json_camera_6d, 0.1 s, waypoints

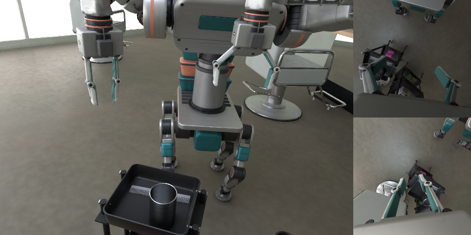R -199 -59 671, -8 86 50, 86 -20 47, 44. L 194 -93 724, -7 87 49, 100 6 3, 144. Camera 1119, 7 -87 -49
{"right": {"position": [-0.199, -0.059, 0.671], "rotation": [-0.506, -0.464, 0.727, 0.859, -0.196, 0.473], "gripper": 0.044}, "left": {"position": [0.194, -0.093, 0.724], "rotation": [0.001, -0.491, 0.871, 0.998, 0.060, 0.033], "gripper": 0.144}}

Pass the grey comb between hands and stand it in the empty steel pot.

{"right": {"position": [-0.153, -0.012, 0.661], "rotation": [-0.724, -0.381, 0.575, 0.687, -0.318, 0.653], "gripper": 0.044}, "left": {"position": [0.194, -0.093, 0.724], "rotation": [0.001, -0.492, 0.870, 0.998, 0.061, 0.034], "gripper": 0.144}}
